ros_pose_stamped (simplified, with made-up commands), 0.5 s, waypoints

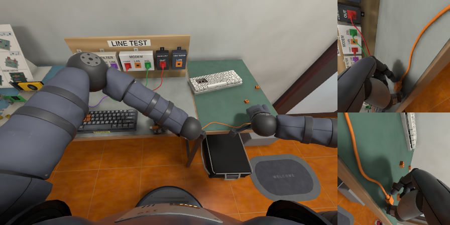R 452 -407 14, 4 -64 -77, 100 6 0, 11, tips 15 29 125, 15 66 125, 6 43 74, -10 40 66, -21 39 59. L 424 55 15, -3 64 -76, -100 -5 0, 11, tips 15 -28 124, 15 -66 125, 6 -43 74, -10 -40 66, -21 -39 59. Base. Head 0 54. Camera 124 0 534, 59 0 -81, 0 -100 0
right_pose: {position: {x: 0.4518, y: -0.4066, z: 0.0142}, orientation: {x: 0.646, y: 0.683, z: -0.233, w: 0.250}}
right_gripper: {position: 0.0105}
right_thumb: {thumb_x: 0.0152, thumb_y: 0.0290, thumb_z: 0.1246}
right_index: {index_x: 0.0153, index_y: 0.0657, index_z: 0.1253}
right_middle: {middle_x: 0.0065, middle_y: 0.0434, middle_z: 0.0739}
right_ring: {ring_x: -0.0098, ring_y: 0.0398, ring_z: 0.0660}
right_little: {little_x: -0.0212, little_y: 0.0387, little_z: 0.0593}
left_pose: {position: {x: 0.4242, y: 0.0554, z: 0.0148}, orientation: {x: -0.682, y: 0.646, z: 0.249, w: 0.236}}
left_gripper: {position: 0.0114}
left_thumb: {thumb_x: 0.0151, thumb_y: -0.0280, thumb_z: 0.1241}
left_index: {index_x: 0.0153, index_y: -0.0658, index_z: 0.1252}
left_middle: {middle_x: 0.0063, middle_y: -0.0431, middle_z: 0.0739}
left_ring: {ring_x: -0.0102, ring_y: -0.0402, ring_z: 0.0656}
left_little: {little_x: -0.0211, little_y: -0.0386, little_z: 0.0593}
base: {forward: 0.0000, left: 0.0000, turn_left: 0.000}
head: {pan: 0.001, tilt: 0.940}

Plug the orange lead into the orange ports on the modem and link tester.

right_pose: {position: {x: 0.4520, y: -0.4067, z: 0.0115}, orientation: {x: 0.646, y: 0.683, z: -0.233, w: 0.250}}
right_gripper: {position: 0.0000}
right_thumb: {thumb_x: 0.0149, thumb_y: 0.0383, thumb_z: 0.1249}
right_index: {index_x: 0.0157, index_y: 0.0583, index_z: 0.1255}
right_middle: {middle_x: 0.0064, middle_y: 0.0430, middle_z: 0.0736}
right_ring: {ring_x: -0.0099, ring_y: 0.0406, ring_z: 0.0657}
right_little: {little_x: -0.0209, little_y: 0.0386, little_z: 0.0590}
left_pose: {position: {x: 0.4238, y: 0.0553, z: 0.0122}, orientation: {x: -0.682, y: 0.646, z: 0.248, w: 0.236}}
left_gripper: {position: 0.0020}
left_thumb: {thumb_x: 0.0155, thumb_y: -0.0347, thumb_z: 0.1242}
left_index: {index_x: 0.0161, index_y: -0.0583, index_z: 0.1256}
left_middle: {middle_x: 0.0062, middle_y: -0.0431, middle_z: 0.0735}
left_ring: {ring_x: -0.0102, ring_y: -0.0401, ring_z: 0.0657}
left_little: {little_x: -0.0209, little_y: -0.0386, little_z: 0.0586}
